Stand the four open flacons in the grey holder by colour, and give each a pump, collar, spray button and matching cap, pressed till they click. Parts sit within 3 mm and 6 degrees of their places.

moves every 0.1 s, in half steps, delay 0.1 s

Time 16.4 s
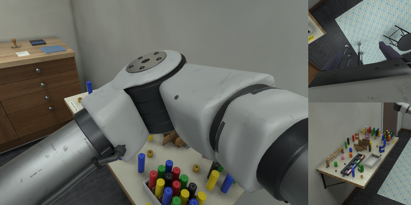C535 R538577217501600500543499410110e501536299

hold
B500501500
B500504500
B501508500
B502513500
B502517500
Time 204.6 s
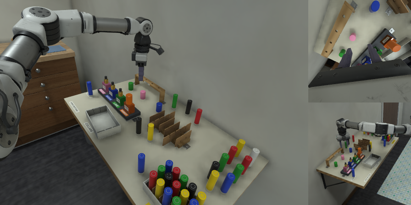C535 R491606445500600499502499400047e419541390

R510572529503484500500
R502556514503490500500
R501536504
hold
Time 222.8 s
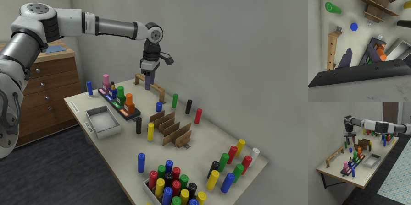C535 R505605423500600500466500406047e423539390

R544562495501514499500
R523550498501508499500
R510534499
hold
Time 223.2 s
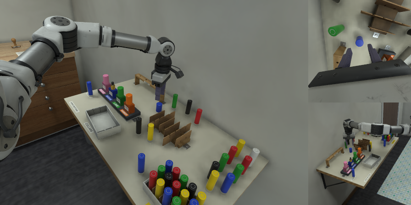C535 R514617422500600501459501409047e429545391

R500504500
hold
hold
R497520500
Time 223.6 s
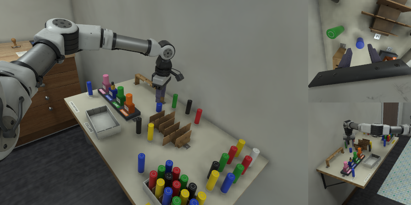C535 R514618422501600501459501409047e429545391

R497540500
R497548500
R500540500e501526504
R500532500
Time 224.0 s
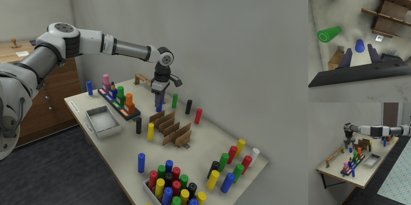C535 R513627422500600501459501409047e429550392

R500524500
R500512500
hold
hold
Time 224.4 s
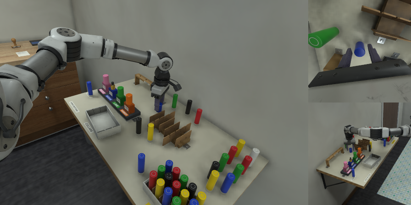C535 R513630422500600501459501409047e429552392

R500500500500502500460
R500500500500502500460
R500500500500500500460
R500500500500500500461
hold
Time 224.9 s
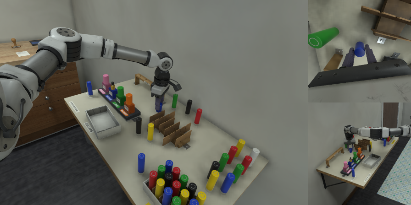C535 R514630422501600501458501409028e429552392

hold
R500488500
R499468501500498500500
R490442504500496500500
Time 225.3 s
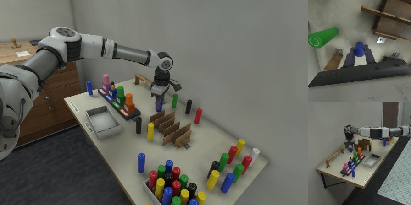C535 R514630422500600501458501409027e429552392

R474418507500490500500
R455410513499486501500
R438416521499486501500
R422434525500486500500
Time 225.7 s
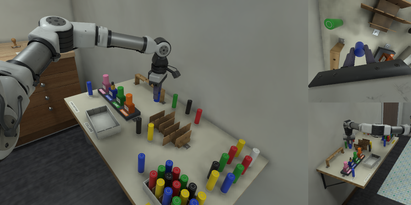C535 R507611424500600501465501406027e421540390

R409452528500486500500
R401470533500486500500
R398488533499486501500
R395496533499484501500
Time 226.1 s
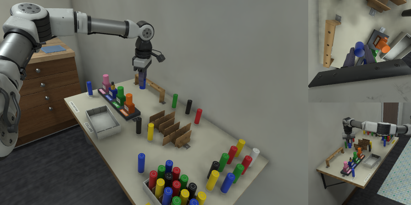C535 R486602431500600501476501403027e405535387

R395500533500484500500
R399500532500486500500e434508481
R408500529500488500500e446506482
R425500525500490500500e462500485
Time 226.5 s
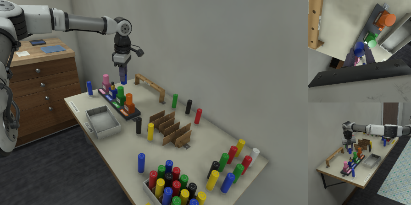C535 R467602437500600501485501401027e394535383

R451500517499494501500e476500489
R473500509499496501500
hold
hold
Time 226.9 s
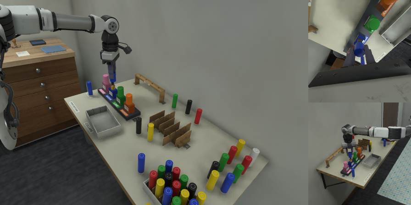C535 R455602441500600500491500400027e387536381

hold
R501514501504500499500
R501528501
R500530500
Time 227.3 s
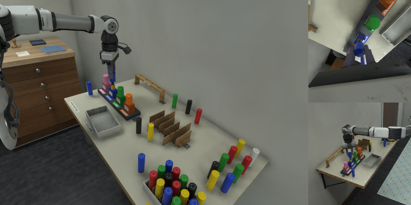C535 R455604441500600502491502400027e387537381

R500522500501500499500
R500518500
R500518500
R500522500
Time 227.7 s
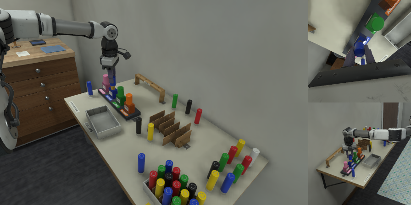C535 R455609441501600502491502400027e386539381

R501526501
R500524500
R500520500
R500522500
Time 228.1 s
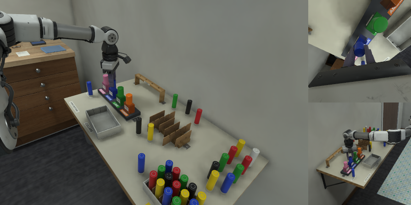C535 R455613441501600503491503400027e386540382

R500528500
R500528500
hold
hold
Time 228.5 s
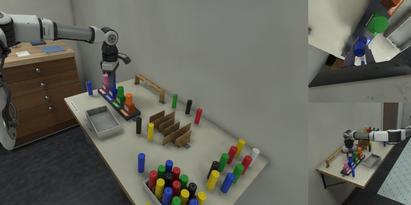C535 R455613441501600502491502400027e386541382

R500516500
R500504500
R500496500
R500490500
hold
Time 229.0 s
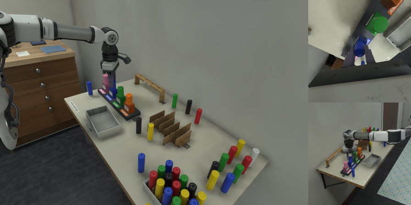C535 R455613441501600502491502400027e386540381

R501494501
hold
hold
R500504500
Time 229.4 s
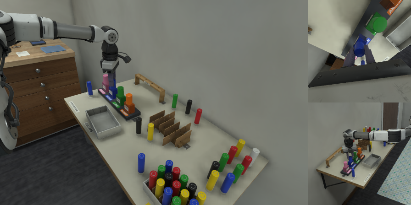C535 R455612441501600502491502400027e386540381

R500508500
R500508500
hold
hold
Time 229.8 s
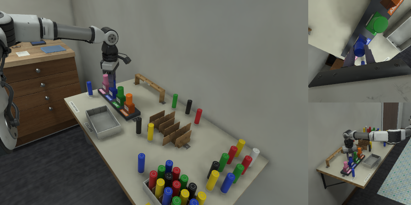C535 R455613441501600502491502400027e386540381

R501500501500500500520
hold
hold
hold
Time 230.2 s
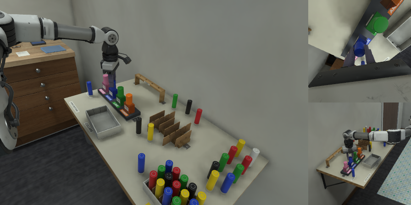C535 R455613441501600502491502400035e386540382

hold
hold
hold
hold
R499482499
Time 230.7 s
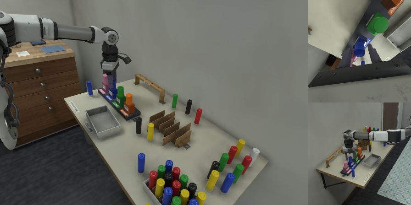C535 R455613441501600502491502400047e386540382

R499460496
R498432489
R495414477
R492420456e472474475
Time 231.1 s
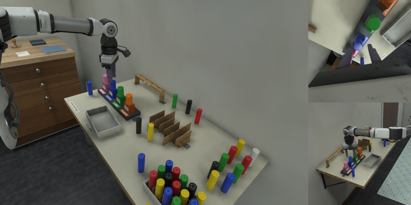C535 R454600439501600502491503400047e385533378

R489440437e456492472
R485468427e455490468
R485490427e456490467
R489500443e466502477
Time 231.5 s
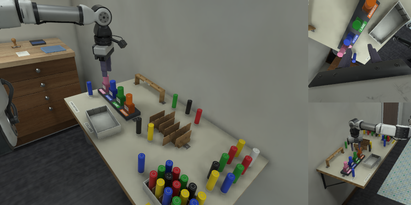C535 R452592426501600503491503400047e378531373

R493500466e479510489
R497502484e490506495
Re497504500
hold
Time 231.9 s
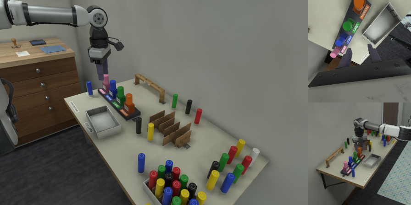C535 R451592419501600503491503400047e373532370

hold
hold
hold
hold
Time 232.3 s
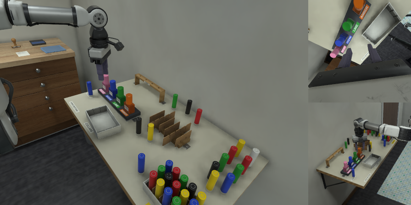C535 R451592419501600502491502400047e373532370

hold
hold
hold
hold
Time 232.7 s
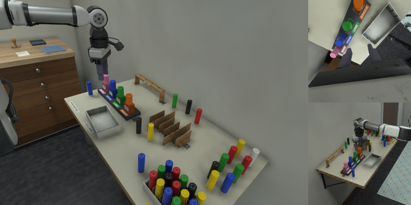C535 R451592419501600502491502400047e373532370

done
